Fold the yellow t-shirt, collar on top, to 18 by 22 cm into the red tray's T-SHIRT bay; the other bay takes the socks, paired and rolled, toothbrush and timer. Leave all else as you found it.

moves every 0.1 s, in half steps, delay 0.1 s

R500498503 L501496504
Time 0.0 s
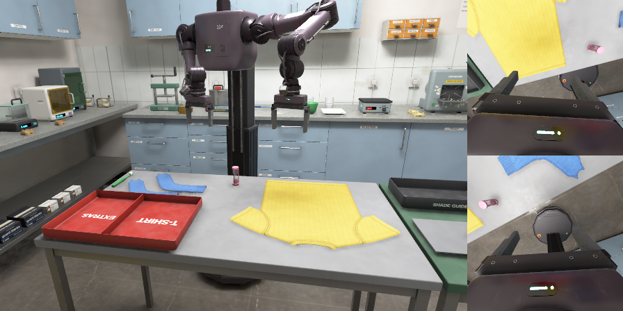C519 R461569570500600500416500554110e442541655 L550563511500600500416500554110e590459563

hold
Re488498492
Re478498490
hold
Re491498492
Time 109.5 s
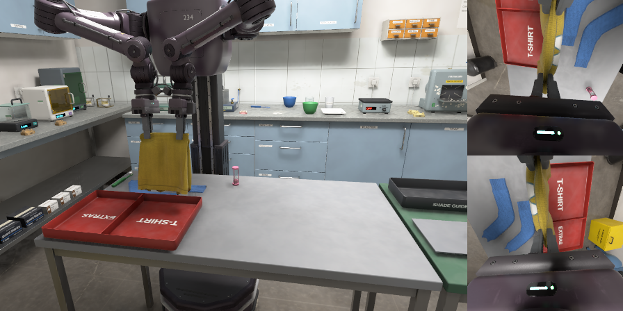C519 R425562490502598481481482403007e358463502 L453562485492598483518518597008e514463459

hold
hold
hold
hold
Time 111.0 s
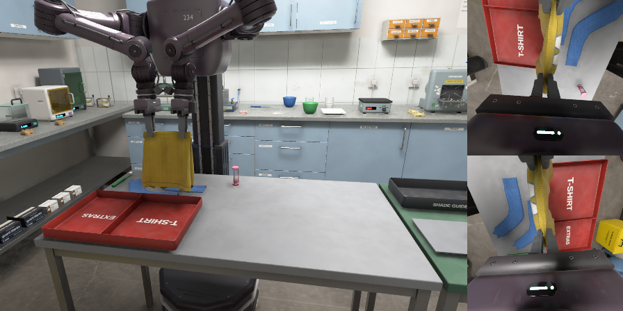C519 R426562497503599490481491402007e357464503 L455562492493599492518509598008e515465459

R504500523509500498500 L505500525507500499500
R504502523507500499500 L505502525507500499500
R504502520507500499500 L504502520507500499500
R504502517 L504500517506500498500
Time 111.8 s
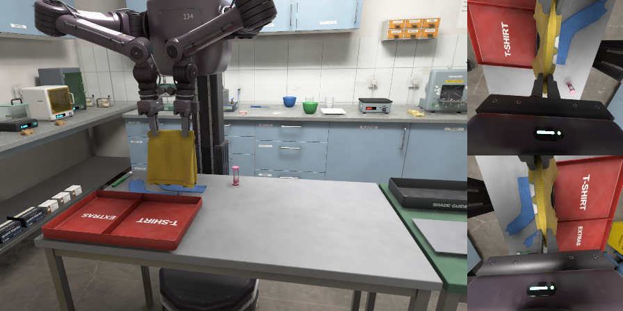C519 R428563505505600499481500402007e357465503 L456563499494600501518500598008e515468459

R500510503 L501508502
R500512500 L500514500
R500516500 L502518499
R500518500 L502518499
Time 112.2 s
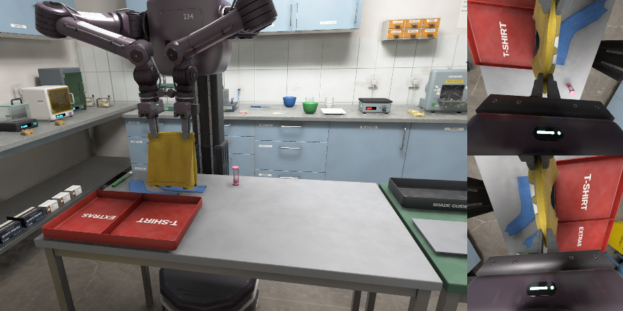C519 R428566505505600499481500402007e357467502 L456566499494600502518499598008e515470459

R500518500 L502516499
R500514500 L500512500
R501508502 L501508502
R501502502 L500504503
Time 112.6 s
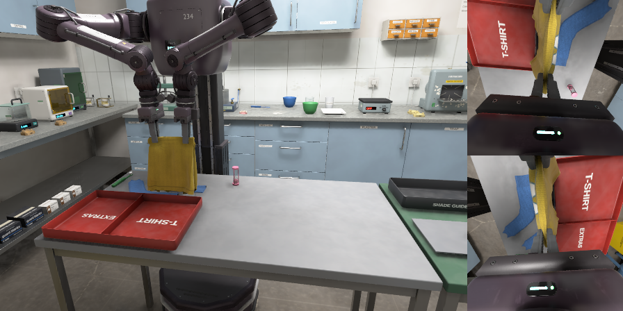C519 R427570504505600499481500402007e358469502 L456570498494600502518499598008e515472459

hold
hold
hold
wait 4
R502500509 L504500507
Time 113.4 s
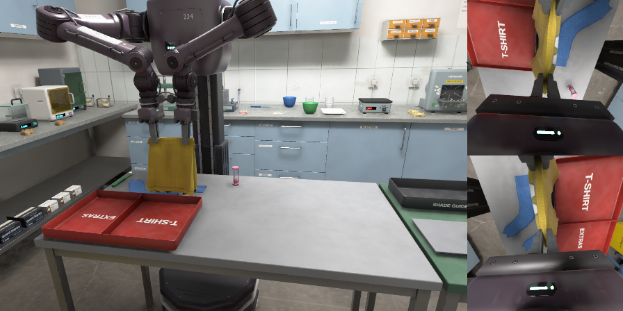C519 R428570504505600499481500402007e358469502 L456570499494600502518499598008e515472459

R503500516 L505500515
R504500520 L504500520
R505500522 L505500522
R504500517 L504500517
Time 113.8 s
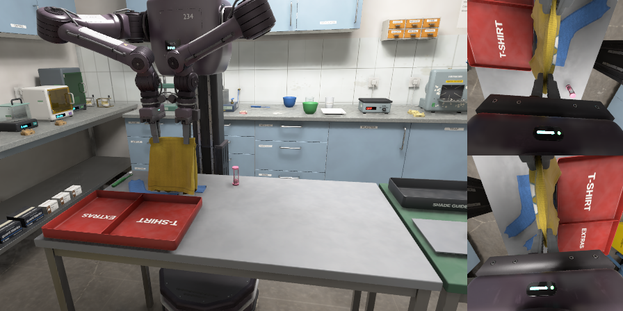C519 R428570508505600499481500402007e358470502 L457570502494600502518499598008e514473459

R502502512 L503502513
R501506507 L502504509
R501508504 L500508503
R500512500 L500512500e497498500
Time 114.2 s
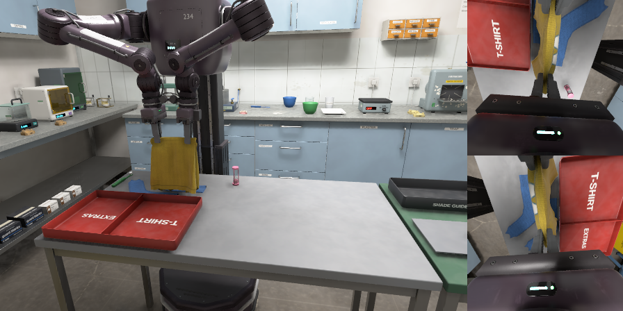C519 R428571509505600499481500402007e359471502 L457571504494600502518499598008e513474459

R500514500 L502514499e498500501
R499514498 L500514497e500506503
R500512497 L500512497e504508502
R499510493 L499510493
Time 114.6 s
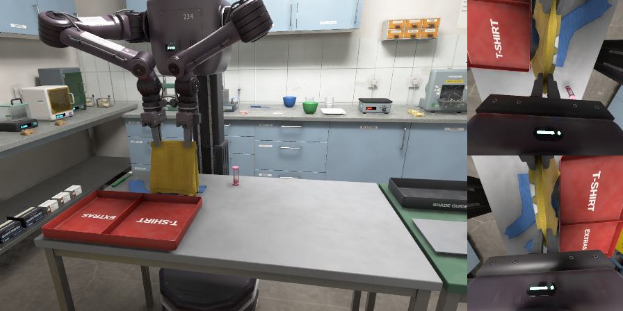C519 R428575508505600499481500402007e359474502 L457575502495600502518499598008e512475459

R500508487 L498510488
R497508481502500499500 L497508481
R495508475e497492503 L496508474
R495508470 L495508470
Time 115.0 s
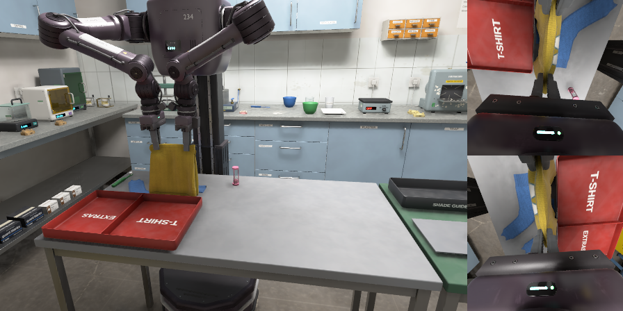C519 R427577504506600500482501402007e358473502 L456577498494600502518499598008e514475459

R494506468 L495506470
R494506471 L497504471
R496504474 L495504473
R497502481 L497502481
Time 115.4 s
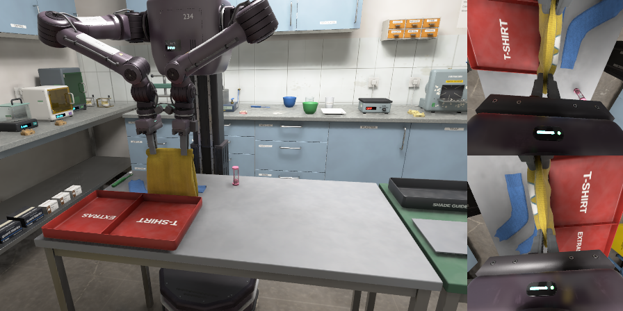C519 R426579497506600500482501402007e358473502 L455579491494600502518499598008e516475459

R498500488 L499500490
R499500496 L499500496
hold
hold
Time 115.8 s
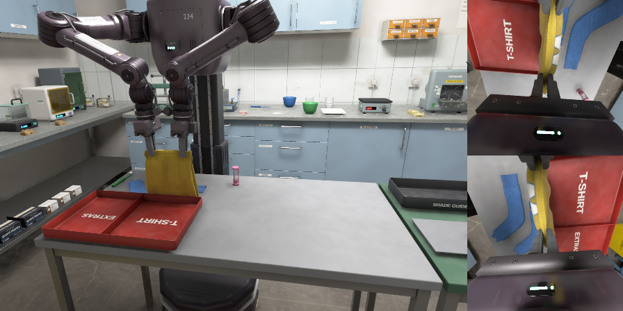C519 R426579495506600500482501402007e358473502 L454579489494600502518499598008e517475459

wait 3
R500500497 L500500497
R499502490 L498504491
R497506484 L497506484
R496508480 L499506480
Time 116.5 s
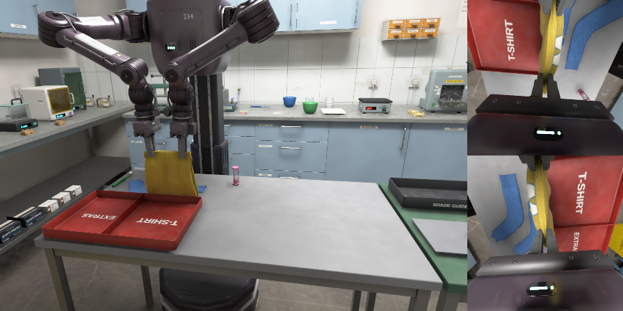C519 R425580492506600500482501402007e358473502 L454580487494600502518499598008e517475459

R496508477 L498508476
R496510474 L495510475
R496512474 L496512474
R494512474 L496512474
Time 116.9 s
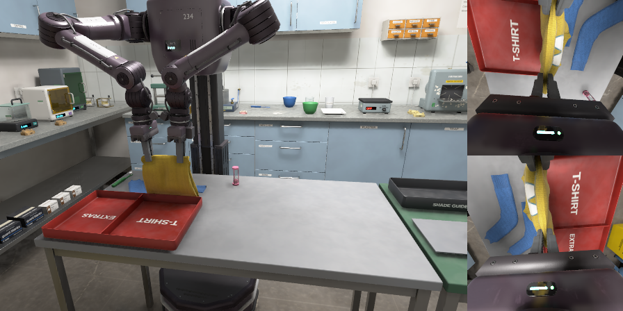C519 R424582486506600500482501402007e359474501 L453582481495600502518499598008e517476460

R494512474 L495512475e490500501
R495512475 L495512475
R496512477 L495512475
R496512477 L496514477
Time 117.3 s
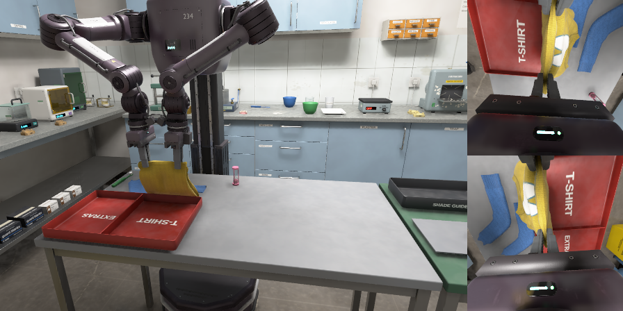C519 R423585480506600500482501402007e360476501 L451585475494600502518499598008e516476460

R496514477e513502491 L497514479
R496516477 L496516477
R495516475 L496516477
R496518477 L496518477
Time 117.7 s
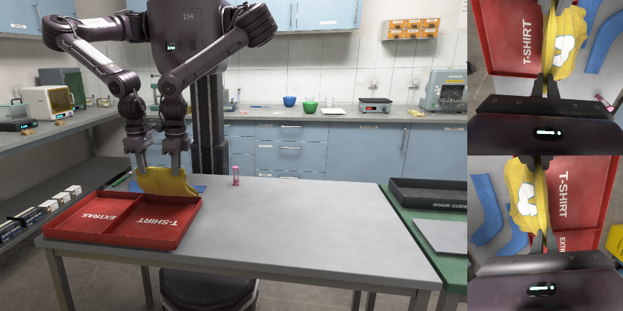C519 R422589474506600500482501402007e363477499 L450589469494600502518499598008e515478460

R495518478 L496518477
R495518478 L496518477
R496518477 L496518477
R497520479 L497518479
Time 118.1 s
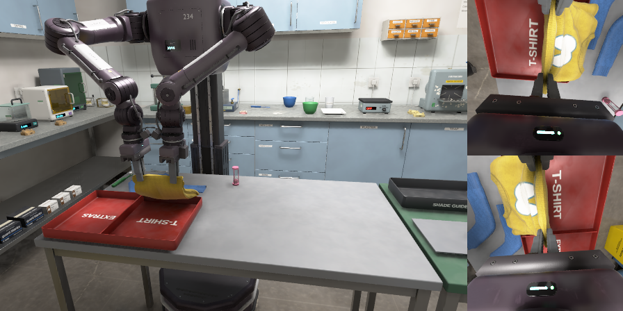C519 R421594469506600500482501402007e365479498 L449594464495600502518499598008e513480460

R496520480 L496518480
R496518480 L496518480e480506501
R496516480 L496518480
R494518481 L496516480
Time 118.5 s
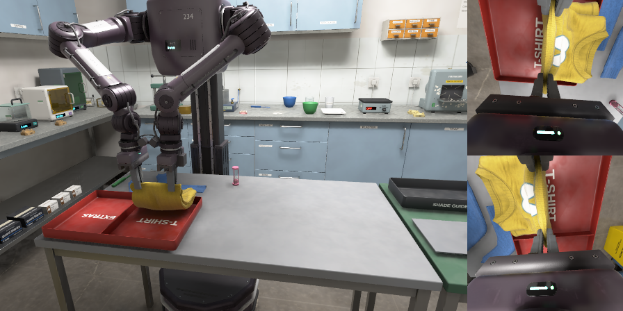C519 R420598464506600500482501402007e368482497 L448598458494600502518499598008e510482460

R496518483 L497518481
R497516481 L497518481
R497518481 L499518483
R497518481 L497518481
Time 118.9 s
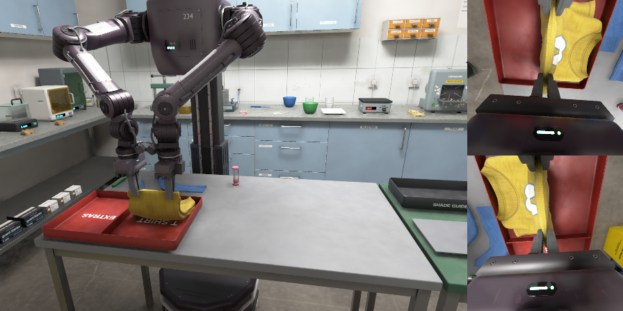C519 R419603459506600500482501402007e371485496 L448603454494600502518499598008e508485461

R496516483 L497518481
R496516483 L497516484
R497518484 L497516484
R497516484498500501500 L497516484
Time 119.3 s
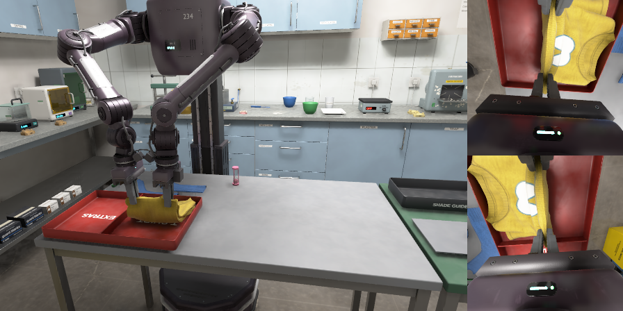C519 R418607455506600500482501402007e375488496 L447607449494600502518499598008e505488462

R497514484 L498516486
R497514484 L498516486
R497516484 L497514484
R498516486 L497514484
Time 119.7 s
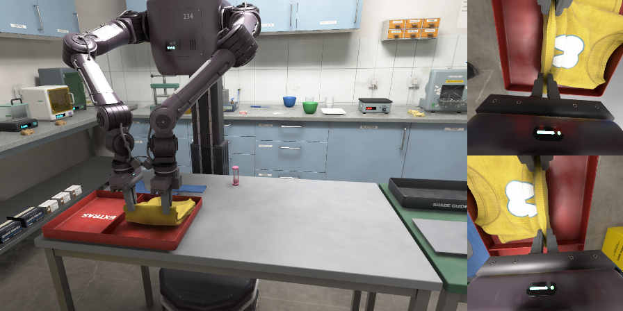C519 R418611451505600499482500402007e379491495 L446611445494600502518499598008e502490463

R495518485502500499500 L498518486502500499500
R495518485503500500500 L498518486
R495516485503500500500 L497516484502500499500
R498514486 L497516487503500500500
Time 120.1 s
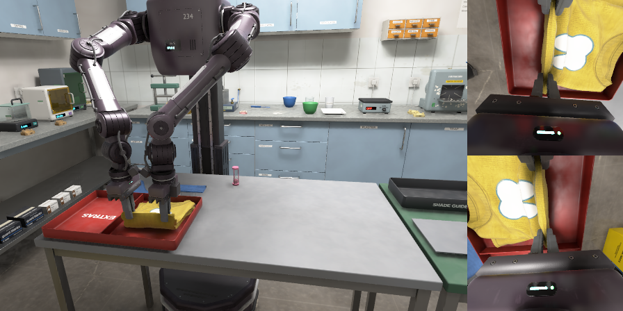C519 R417615447506600501482502402007e385495495 L445615442495600503518498598008e497494465

R498512488502500499500 L498512486
R498510491503500500500 L499510490
R498506494 L500506494502500499500
R499504498 L500504497
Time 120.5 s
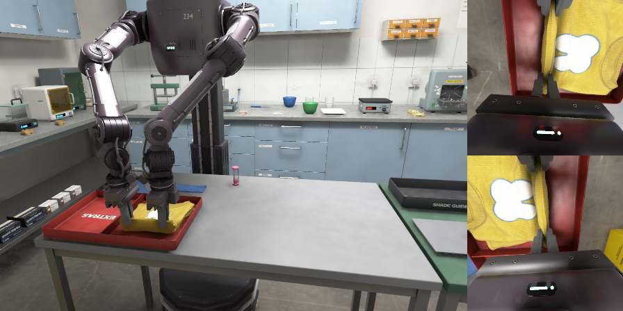C519 R417618444506600503482504402007e391498495 L445618439495600505518496598008e494497467

hold
hold
hold
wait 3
R498498504
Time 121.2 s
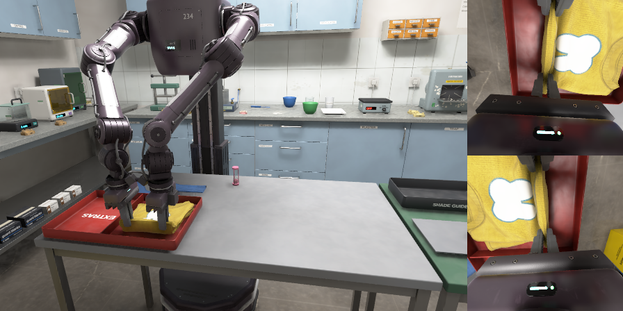C519 R416618444506600503482504402007e391498495 L445618438496600505518496598008e493497468

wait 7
R501498502 L503498500
R503498500502500499500 L503500497
R504500499 L505500496
R505500496 L506500495
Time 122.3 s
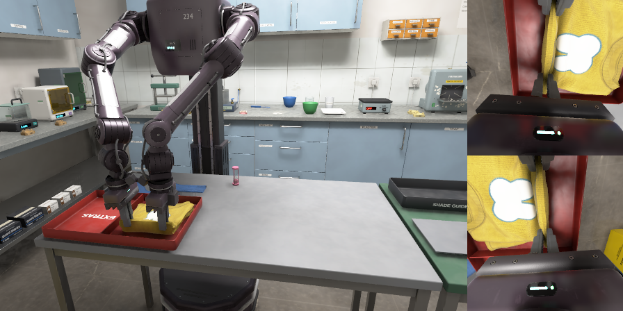C519 R417618443506600503482504402007e393499495 L445618438496600505518496598008e493498468

R505502496 L508500494503500500500e492516509
R503502495 L506500495e490520513
R505502493501500502500 L508502494e488514510
R506500495 L508502494e485510510
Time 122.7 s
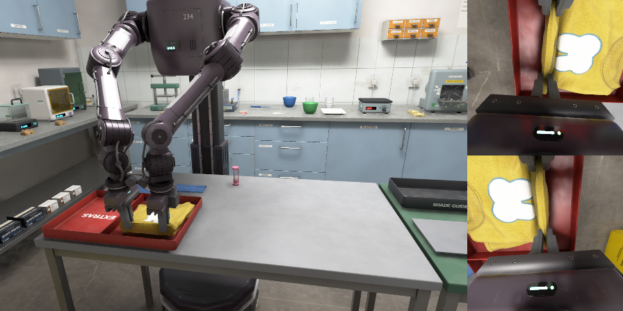C519 R418619441506600504482505402007e399501495 L446619436495600506518495598008e492500469

R506500498502500499500 L508500494e485508507
R503500497 L506500495
R503498500
R503496503 L503498500502500499500
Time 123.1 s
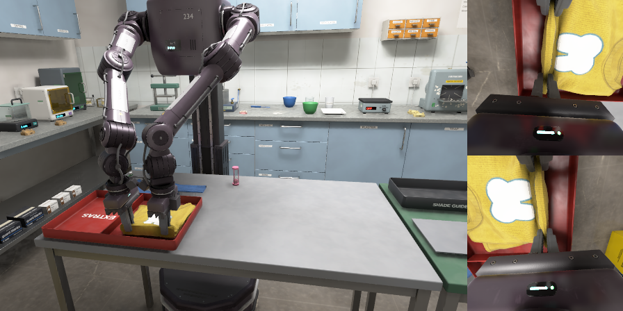C519 R419620439507600505482506402007e406504497 L447620434495600506518495598008e491501470

hold
hold
hold
hold
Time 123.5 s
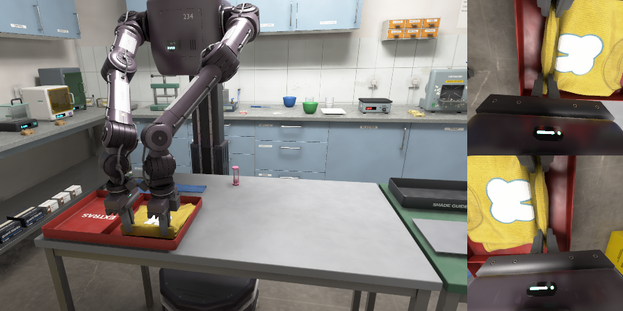C519 R419620439506600505482506402007e406505497 L447620433496600507518494598008e490501470

hold
hold
L504498505
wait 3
R498496504498500501505 L503498503498500501505
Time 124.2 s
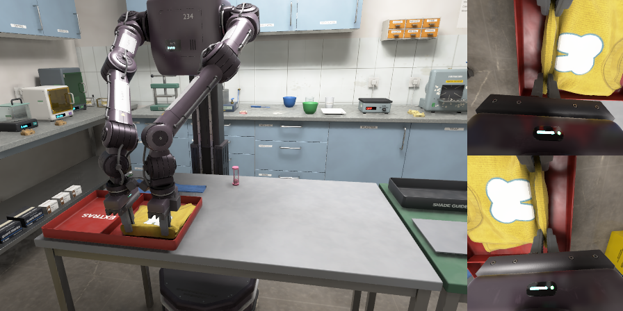C519 R419620439507600505482506402007e406504497 L447620433496600507518494598008e491501470

R498496504498500501511 L503498503497500500510
R498496504497500500500 L503496500497500500500
R495496504496500501516 L500496497496502501515
R494496502496500501500 L500496497496502501500
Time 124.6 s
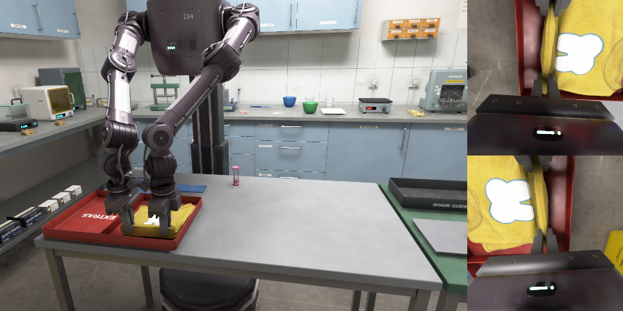C519 R419619438506600503482504402007e404504497 L448619433495600505518496598022e492500469

R496496501496500501521 L499496498494500500505
R498494504496500501500 L500496497494500500500
R498494504496500501500 L500494500496500501500
R497492503493500501500 L500492500494500502500
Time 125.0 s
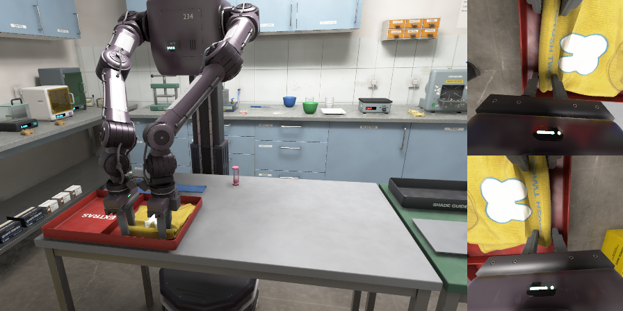C519 R418619437505600500482501402028e401502496 L447619432495600502519499598028e494500469

R500488503 L501490502494500502500
R498484501496502501500 L502486499496500501500
R498482501494502502500 L500482500496500501500
R498478501493500501500 L502478499493500501500
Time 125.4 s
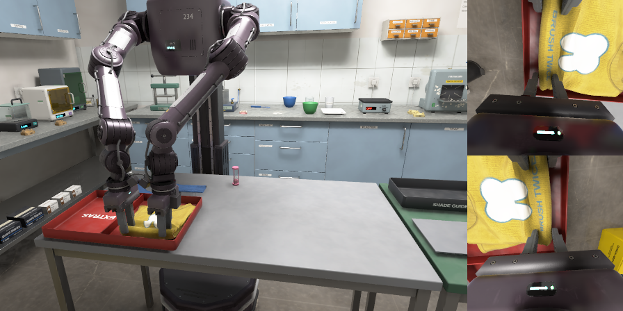C519 R418617436504600496481497402028e394499495 L447617431494600498519503598028e497497467

R498478501494500500500 L500478500493500501500
R500476500496500501500 L500476500
R500474503496500501500 L501474502497500500500
R498474501 L501476502496500501500
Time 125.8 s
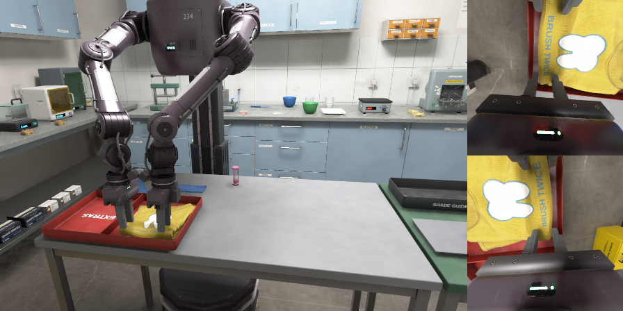C519 R418612436503600492481492402028e388495494 L447612430493600494519507598028e501493464

R500478503497500500503 L500478503498500501504
R502478506 L500478506500500500500
R502478512500500500505 L502478509500500500505
R500476516 L503476516
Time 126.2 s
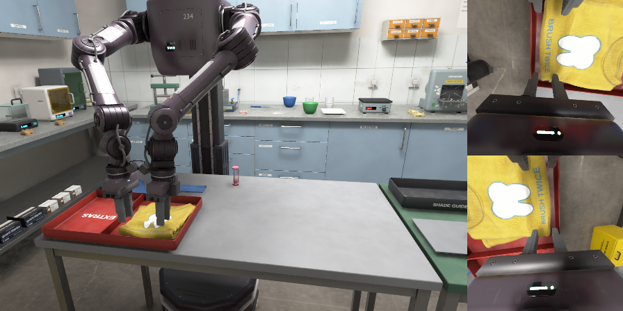C519 R418608436503599490481491402028e384491494 L447607431493599492519509598033e504490463

R503474521500500500507 L505474522
R504474526 L505474525
R505474527 L505474527500500500504
R506476529 L506476529
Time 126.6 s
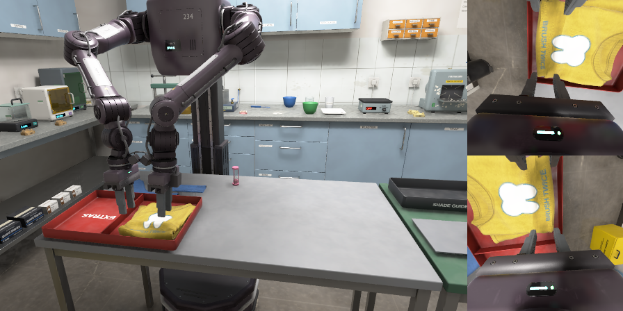C519 R419602441503599490481490402035e378487494 L448602435493599492519509598037e509487461

R505478527500500500503 L505478527
R505480525 L504480523e505486496
R503484521 L505484522500500500503
R501488517 L504488517
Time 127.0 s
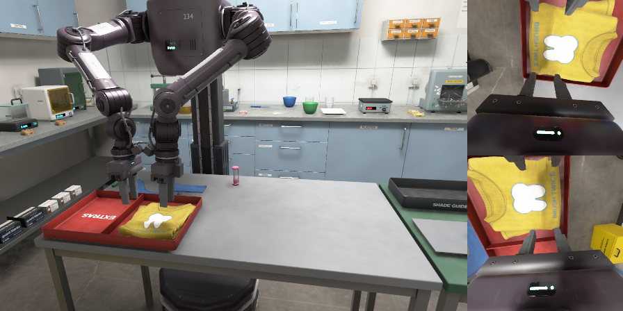C519 R420598446503599490481490402038e373484495 L449598440493599492519509598040e513484461

R502492512 L502492512
L501496507
R501498504500500500503
hold
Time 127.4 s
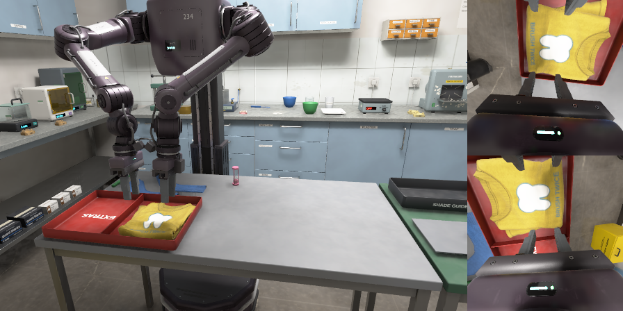C519 R420596448503599490481491402038e373484495 L449596442493599492519509598040e513483461

R500498503
hold
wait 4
L500498500
hold
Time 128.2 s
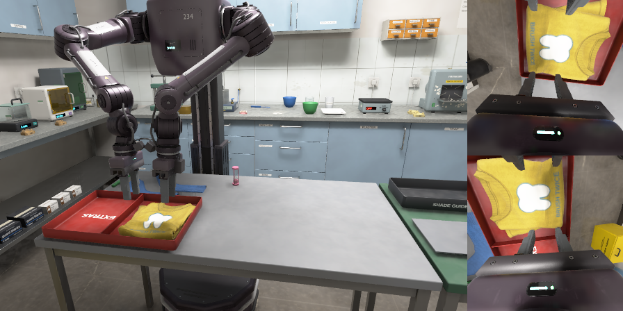C519 R420596448503599490481491402041e373484495 L449596442493599492519509598040e513483461

L498498501
hold
hold
R500500506502504499500
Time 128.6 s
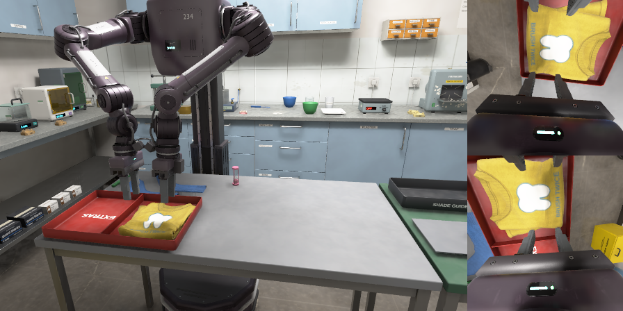C519 R420596448503599490481491402041e373484495 L449596442493599492519509598040e513483461

R497502508502510499500
R493504511500514500500
R493504514500516500500
R493506516502520499500
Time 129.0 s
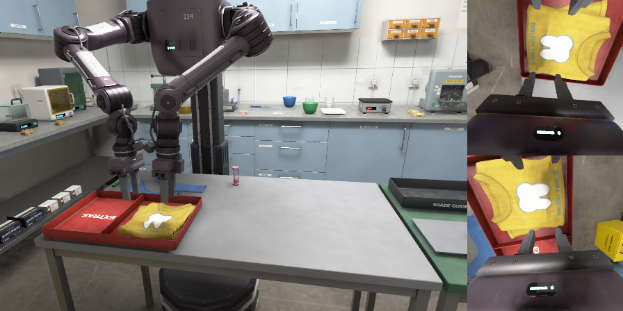C519 R419597449503599490473491404041e371485497 L449596442493599492519509598040e513483461

R492506518503524500503e498508504
R490508519503526500500e498508504
R490508519502526499500e492510506
R488510520502528499500
